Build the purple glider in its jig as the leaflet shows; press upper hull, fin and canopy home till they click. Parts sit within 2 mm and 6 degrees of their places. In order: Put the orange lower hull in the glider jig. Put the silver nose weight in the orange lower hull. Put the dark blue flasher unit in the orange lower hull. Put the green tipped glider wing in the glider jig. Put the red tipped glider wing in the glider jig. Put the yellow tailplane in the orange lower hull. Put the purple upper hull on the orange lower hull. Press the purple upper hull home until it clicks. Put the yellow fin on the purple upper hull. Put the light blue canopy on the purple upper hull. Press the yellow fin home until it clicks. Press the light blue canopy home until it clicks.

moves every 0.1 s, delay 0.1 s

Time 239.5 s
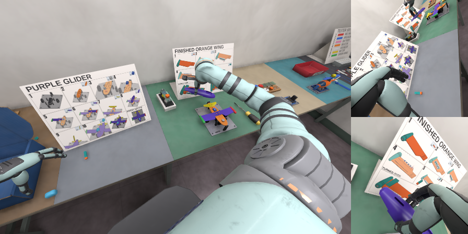C551 R534612391499600498522502598040t513513604i518565605m503566605e588576326 L411604277500600500473500404081t513514601i518407602m503406603e383583187 E466546

B507532439
B508536432
B508538429
B508539428
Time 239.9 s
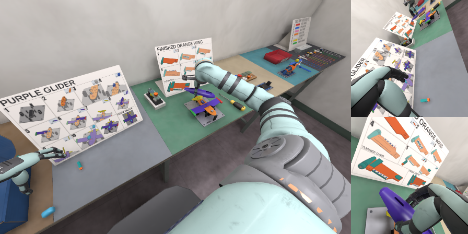C551 R534612391499600498522502598040t513513604i518565605m503566605e589576328 L412604277500600500473500404081t513514601i518407602m503406603e386584187 E466546

B508537430
B508534436
B507530444
B505524454
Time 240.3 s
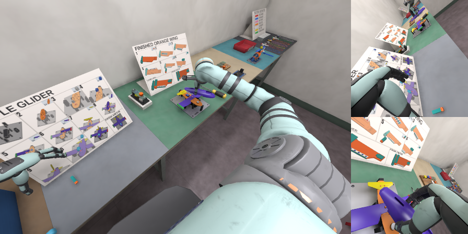C551 R535612391499600498522502598040t513513604i518565605m503566605e590576328 L412604277501600500473500404081t513514601i518407602m503406603e386584188 E466546

B503517467
B502510481
hold
hold
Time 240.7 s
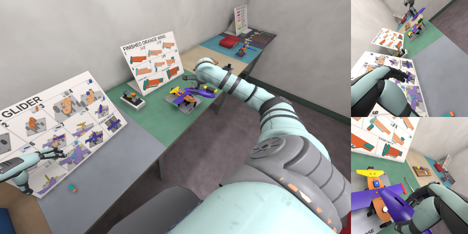C551 R535612391500600498522502598040t513513604i518565605m503566605e591576325 L412604277501600500473500404081t513514601i518407602m503406603e384584189 E466546

hold
hold
hold
R493499504500504499500
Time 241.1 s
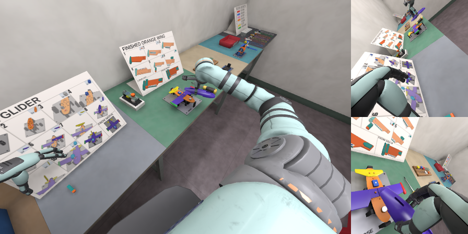C551 R534612391499600498522502598040t513513604i518565605m503566605e590576324 L412604277500600500473500404081t513514601i518407602m503406603e383584189 E466546

R487501510499508499500
R482503515499511499500
R480504517499513498500
R479504518499514498500t501510499i499495500m501497500
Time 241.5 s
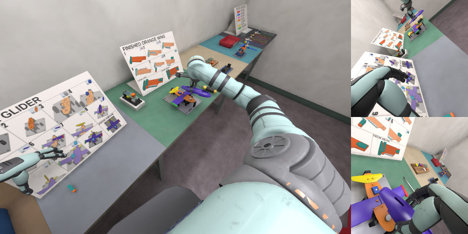C551 R528613396501600496535503594040t513513604i518565605m503566605e581578329 L412604277500600500473500404081t513514601i518407602m503406603e383584189 E466546

R478503517500514498500t501511499i499494500
R478503517500514498500t501512498m501496499
R480506517500513498500t501511498i500493499
R484512513500511498500m500495499
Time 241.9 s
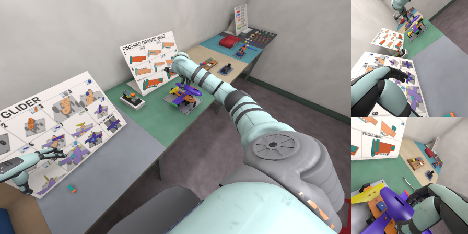C551 R519616404503600494554504584039t513514604i517566606m504567605e562579335 L412604277500600500473500404081t513514601i518407602m503406603e383583189 E466546

R488518509500508499500
R494519505
R499516501501501500500
R501508499t501509499i499494499m500497499
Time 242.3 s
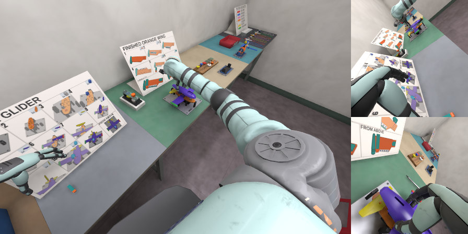C551 R515624408504600493562503579039t513514604i518565605m504566605e550579336 L412604277501600500473500404081t513514601i518407602m503406603e383583189 E466546

Rt500507499i500496499
R501499499
hold
R500499499t500508499
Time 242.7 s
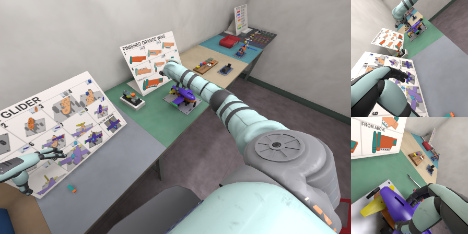C551 R514626408504600494562503579040t513513604i518565605m504566605e549580336 L412604277500600500473500404081t513514601i518407602m503406603e383583189 E466546

R500503499500500499500t500509499i499495500
R500507499500499499500t501510499i499494500
R500505499t501512498i499493499m500496499
Ri500493499
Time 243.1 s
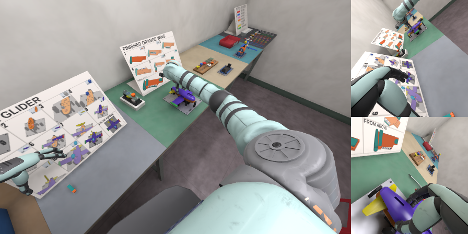C551 R514628408505600494561502579040t513514604i517566605m504566605e548581336 L412604277500600500473500404081t513514601i518407602m503406603e383583189 E466546

Rt500509499i500494500
Rt500507499i500495500m500497500
hold
R501501499i500495499
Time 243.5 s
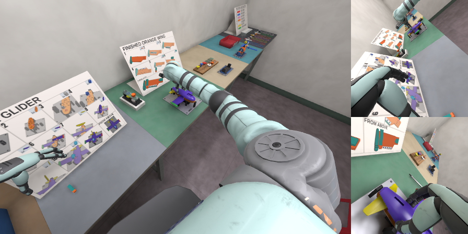C551 R514628408505600494561502579040t513513604i518566606m503566605e548581336 L412604277500600500473500404081t513514601i518407602m503406603e383583189 E466546

R501503498500499500500
R501504498
R501504499
R501503499
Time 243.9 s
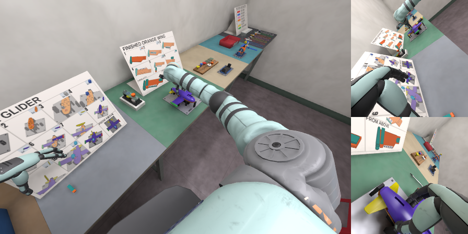C551 R514630408505600494560502580040t513513604i518565605m503566605e548582335 L412604277500600500473500404081t513514601i518407602m503406603e383583189 E466546

hold
Rt500510499
Rt500511498i500494499
Rt500512498
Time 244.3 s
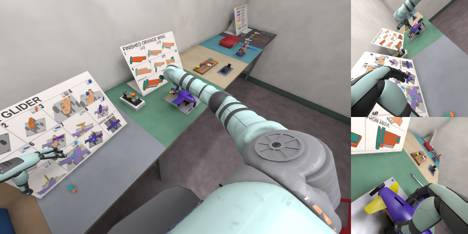C551 R515631409505600494560502580040t513513604i518565605m503566605e548582336 L412604277501600500473500404081t513514601i518407602m503406603e383584189 E466546

R501499499500500500500
Rm500496500
Ri500493499
hold
R501498499
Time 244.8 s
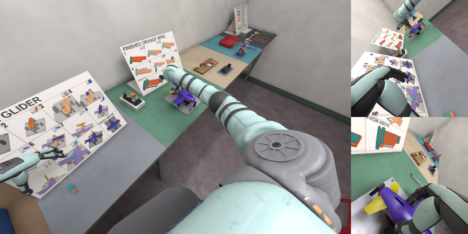C551 R515631409505600494560501580039t513514604i518565605m503566605e548582335 L412604277501600500473500404081t513514601i518407602m503406603e383584189 E466546

hold
hold
hold
Rt500509499i500495499m500497499
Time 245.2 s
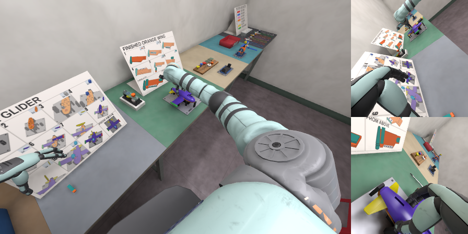C551 R515631408505600494560502580039t513514604i518565605m503566605e548582335 L412604277501600500473500404081t513514601i518407602m503406603e383583189 E466546

Rt500503500i500498500m500499500
Rt500499500i500501500m500501500
Rt500499500
Rt500499500i500502500m500502500
Rt500498500i500503500m500503500
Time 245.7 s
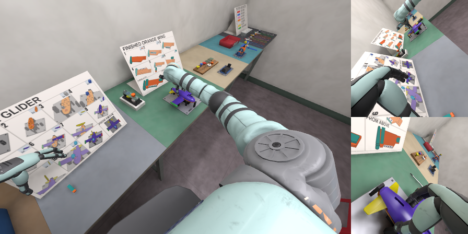C551 R515631408505600494560502580042t513512604i518566605m503567605e548582335 L412604277500600500473500404081t513514601i518407602m503406603e383583189 E466546

Rt500495500i500505500m500506500
Rt500493500i500507500m500509500
Rm500509500
Rm500507500
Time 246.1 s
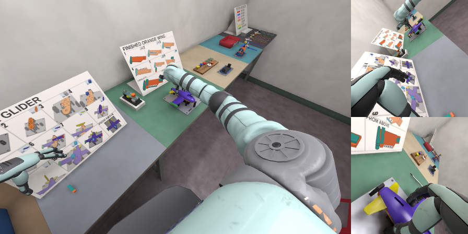C551 R515631408505600494560502580051t513508604i518571605m503572605e548582335 L412604277500600500473500404081t513514601i518407602m503406603e383583189 E466546

Rt500499500
R501491499
R501481498500500501500
R501477497502497501500m500497500
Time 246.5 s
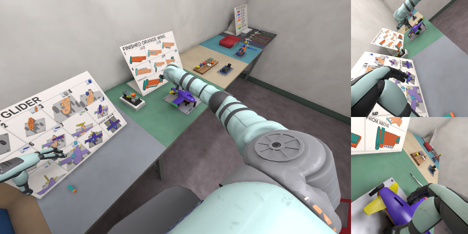C551 R515629408505600494560502580059t513505604i518574605m503578605e548581335 L412604277501600500473500404081t513514601i518407602m503406603e383583189 E466546

R502478496505493500500m500496500
R504484495508490500500
R505491495510488501500
R505496495510486501500
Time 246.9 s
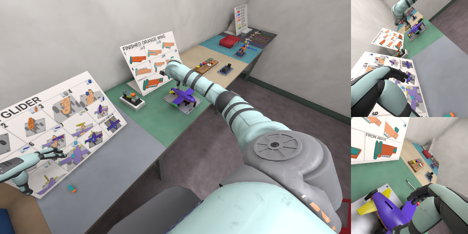C551 R515621407505600502553496585057t513505604i518574605m503575605e556581335 L412604277501600500473500404081t513514601i518407602m503406603e383583189 E466546

R505497495510486500500
R505496494510486500500
R505496494510486501500
R505496495510486501500
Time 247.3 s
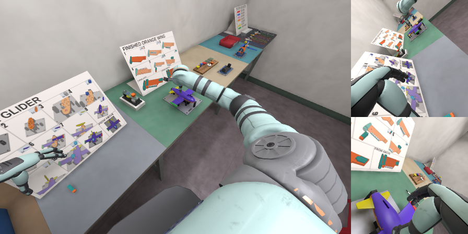C551 R517620406502598518533482593057t513505604i518574605m503574605e570582332 L412604277501600500473500404081t513514601i518407602m503406603e383584189 E466546

R505497495510487501500
R504500496507490501500
R503503497505493500500
R501502498
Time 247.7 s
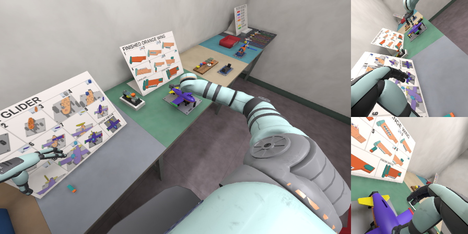C551 R519619405496595531516470594057t513505604i518574605m503574605e580581328 L412604277500600500473500404081t513514601i518407602m503406603e383584189 E466546

hold
hold
hold
Rt503501500i500502500
Rt522512500i500510499m500507501
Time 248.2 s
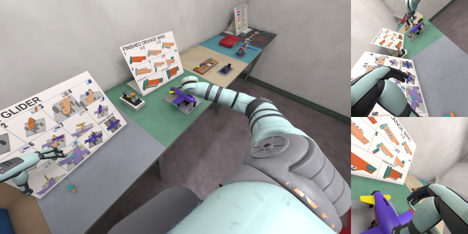C551 R519620405495594533513468594057t513505604i518574605m503574605e581581328 L412604277500600500473500404081t513514601i518407602m503406603e383584189 E466546

Rt542534491i502527491m500522500
Rt545554476i503537483m500541491
Rt524565463i504531483m500545482
Rt494558463i503519487m501532482
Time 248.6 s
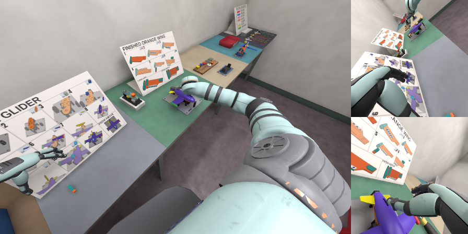C551 R519620405495594533513468594051t559540593i520604595m503604603e581581328 L412604277500600500473500404081t513514601i518407602m503406603e383584189 E466546

Rt484537475i501508493
Rt488515490m500500499
Rt496497503i495486511m499481512
Rt496483511i492458522m499442515
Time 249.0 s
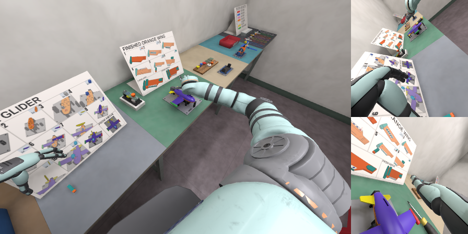C551 R519620405495594533513468594022t549586563i522616586m504624590e581581328 L412604277500600500473500404081t513514601i518407602m503406603e383584189 E466546

Rt487471511i493434519m501418487
Rt476462503i497436508m502431464
Rt475466495i500459499
Rt482476495m501491479
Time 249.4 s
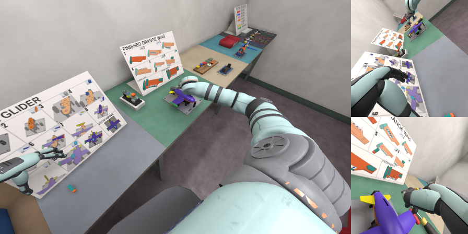C551 R519620405495594533513468594000t533556573i514551607m504540577e581581328 L412604277500600500473500404081t513514601i518407602m503406603e383584189 E466546

Rt490489497
Rt496496499i500497499m500500496
R501502499t499499499i500499500e499498501
R500509499t499499499i500499500m500500497
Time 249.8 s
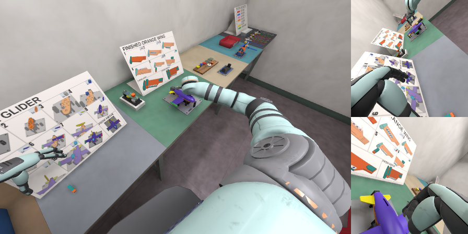C551 R519621405495594533513468594000t520539569i514541605m505537564e581581328 L412604277500600500473500404081t513514601i518407602m503406603e383584189 E466546

R500514499t498498499
R501514499i500498500
R501511499
R500509499
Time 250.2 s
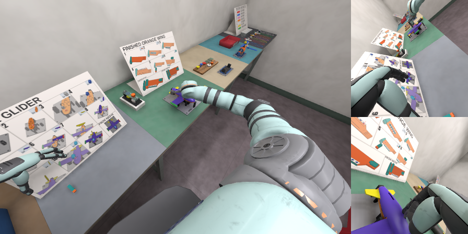C551 R519627405495594533513468594000t518537568i514540605m505537562e580582327 L412604277500600500473500404081t513514601i518407602m503406603e383584189 E466546

R500509498i500501500
R500513499
R501515500i500499500
hold
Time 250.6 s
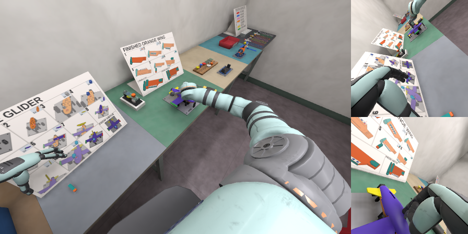C551 R519628406495594535514466593000t518537568i514541605m505537562e580584329 L411604278501600500473500404081t513514601i518407602m503406603e383584191 E466546

hold
Ri500498500
hold
R501510502i500497499 L498499499500498500500t500495502i500507503m500506502
R501499501i501497499 L493499491500494500500t500490503i500512503m500511502
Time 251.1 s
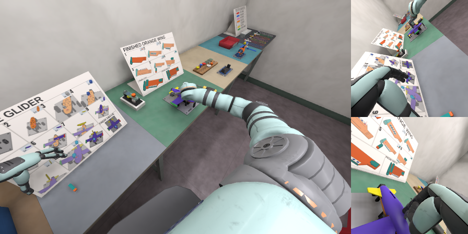C551 R519628406495593535514466593000t518537568i514542605m505537562e580584329 L411604278501600500473500404081t513514601i518407602m503406603e383584191 E466546

R501488501 L486499481500489499500t500489503i500513503m500512502
R501477501i500498499e505487504 L481499472501485499500i500509501m500511501
R500468497500499500500 L478499464502483499500t500495501i500509500m500512500e512493453
R499466493500498500500 L476499461502483498500i500511500m500511500e517495453
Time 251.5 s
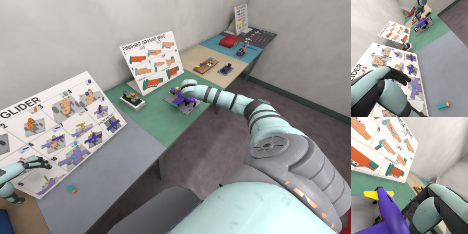C551 R519623404495594533513468594000t518537568i515538604m505537562e581581327 L406604268502600501488501401073t513505604i518420606m503418606e385581176 E466546

R495472488499495499500 L476500463502482498500t500498500i500511500m500512500
R488484480497489498500 L476501465501482499500t500493500i500511500m500512500
R483493473496485497500 L476501466501482499500t500488500i500511500m500512500
R482497470496483496500 L475501465501482499500t500488500i500512500m500513500e528504466
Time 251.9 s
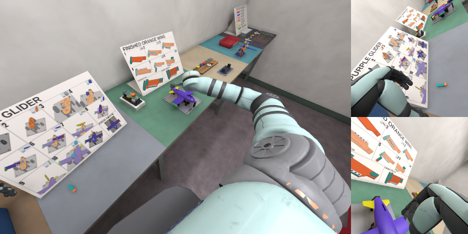C551 R516612400494595531504469595000t518536568i515537604m505537562e584575329 L395604253504600505515505401056t513501605i518432606m504432606e393578157 E466546

R482497470496483496500 L475501464501482498500t500489500i500506500m500506500e529507471
R482496469496483497500 L476501464501481498500t500489500i500506500m500506500e529506475
R482496469496483497500 L476500464501481499500t500489500e528505478
R482496469496483497500 L475500464501482499500i500502500m500501500e527505481
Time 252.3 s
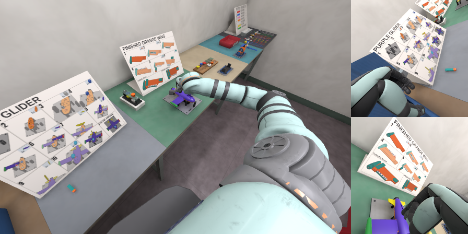C551 R508611386492597524478475594000t518536568i515537604m505537562e587572328 L385605238505600509541506409032t513487605i518442606m504443606e406580143 E466546

R482497470496483497500 L475501464501482498500t500497499i500504499m500502499e525505484
R481497470496483497500 L476501464501481498500t500499500i500501500m500500499e524504486
R481497470496483497500 L476501464501481499500t500499500m500501500e522503489
R481496470495483497500 L475501464501482499500t500495499i500502499m500501499e520503491
